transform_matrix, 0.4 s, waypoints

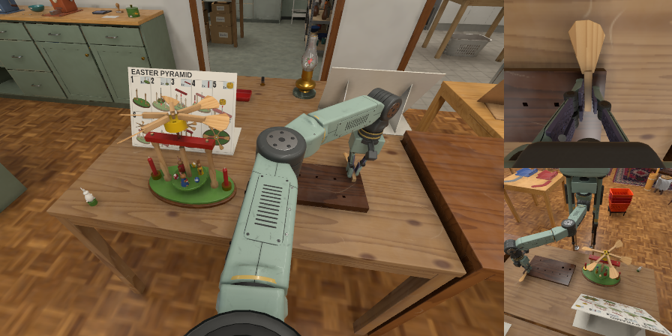R 757 -409 44, 0 0 -100, -25 -97 0, 11. Base. Camera 238 -8 592, 72 -7 -69, -10 -99 0
matrix: 0.967 -0.254 0.001 0.757 -0.254 -0.967 -0.001 -0.409 0.001 0.001 -1.000 0.044; gripper: 0.011
base: 0.000 0.000 0.000

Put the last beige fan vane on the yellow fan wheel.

matrix: 0.979 -0.203 0.002 0.754 -0.203 -0.979 -0.001 -0.401 0.002 0.001 -1.000 0.079; gripper: 0.000
